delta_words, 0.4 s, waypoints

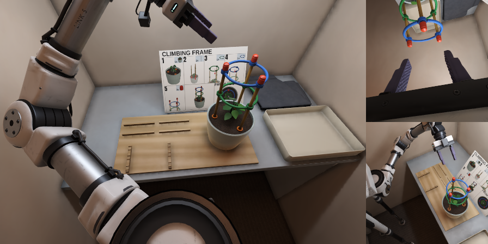R 62 181 432, 77 63 5, -6 0 100, 60. Camera 1462, 0 78 62, 100 0 0

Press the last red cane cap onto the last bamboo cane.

done
